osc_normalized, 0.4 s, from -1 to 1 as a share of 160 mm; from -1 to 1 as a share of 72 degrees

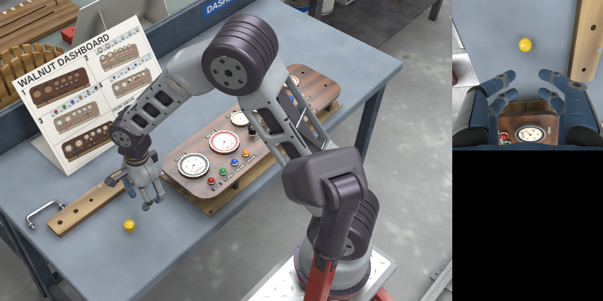R 729 170 86, 0 -1 -100, 100 -7 0, 37, tips 18 -27 146, 18 26 146, -18 27 147, -18 -26 147. Base. Camera 0 625 1184, 46 -48 -74, -72 -69 0

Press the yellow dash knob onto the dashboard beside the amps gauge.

[0.019, 0.215, -0.154, -0.002, 0.006, 0.049, 0.42, 0.000, 0.000, 0.000, 0.000, 0.000, 0.000, 0.000, 0.000, 0.000, 0.000, 0.000, 0.000, 0.000, 0.000, 0.000]
